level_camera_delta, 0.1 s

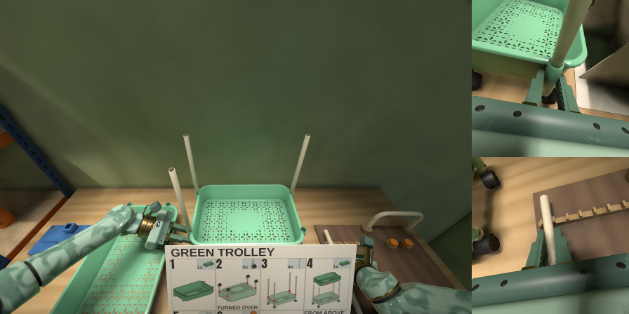R 335 628 283, 0 67 74, 100 1 -1, 14. L -155 572 308, 90 44 0, 0 0 -100, 21. Base. Head 0 38. Camera 1457, 0 61 79, 100 0 0

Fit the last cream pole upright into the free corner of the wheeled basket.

R501493501499501501486 L500500500500500500479 B500500500
